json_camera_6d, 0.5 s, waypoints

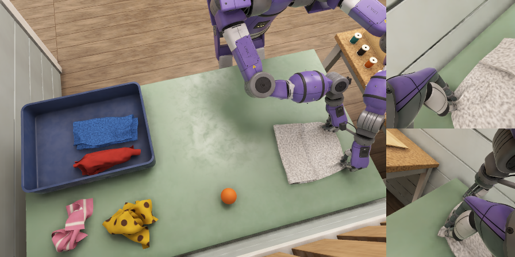R 588 -16 1110, 1 37 93, 41 85 -34, 0, tips 15 40 125, 21 53 126, 3 52 125, -13 47 122. L 613 144 1047, 0 37 93, -4 -93 37, 0, tips 14 -34 124, 21 -49 125, 4 -48 125, -12 -47 122. Base. Camera 1040, 1 -37 -93
{"right": {"position": [0.588, -0.016, 1.110], "rotation": [0.913, -0.381, 0.145, 0.408, 0.849, -0.337], "gripper": 0.000, "thumb": [0.015, 0.040, 0.125], "index": [0.021, 0.053, 0.126], "middle": [0.003, 0.052, 0.125], "ring": [-0.013, 0.047, 0.122]}, "left": {"position": [0.613, 0.144, 1.047], "rotation": [-0.999, 0.033, -0.015, -0.036, -0.929, 0.367], "gripper": 0.000, "thumb": [0.014, -0.034, 0.124], "index": [0.021, -0.049, 0.125], "middle": [0.004, -0.048, 0.125], "ring": [-0.012, -0.047, 0.122]}, "base": [0.000, 0.000, 0.000]}

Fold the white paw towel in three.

{"right": {"position": [0.579, -0.024, 1.085], "rotation": [0.911, -0.401, 0.096, 0.407, 0.838, -0.363], "gripper": 0.000, "thumb": [0.019, 0.072, 0.108], "index": [0.019, 0.034, 0.117], "middle": [0.005, 0.043, 0.121], "ring": [-0.013, 0.048, 0.122]}, "left": {"position": [0.604, 0.135, 1.023], "rotation": [-0.998, 0.051, 0.033, -0.035, -0.927, 0.374], "gripper": 0.000, "thumb": [0.019, -0.067, 0.110], "index": [0.019, -0.029, 0.115], "middle": [0.005, -0.040, 0.120], "ring": [-0.012, -0.046, 0.122]}, "base": [0.000, 0.000, 0.000]}
